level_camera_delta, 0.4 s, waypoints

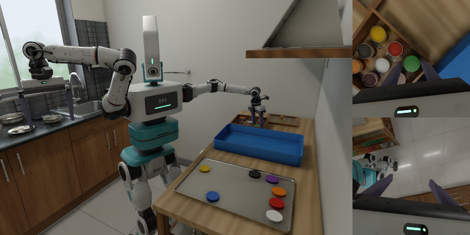R -487 255 757, 0 100 0, -79 0 -61, 128. L 573 561 1410, 17 98 6, 34 -1 -94, 65. Base. Camera 614, -1 32 95, 100 3 0

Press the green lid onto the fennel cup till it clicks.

R500500500 L500500499500500500496 B500500500
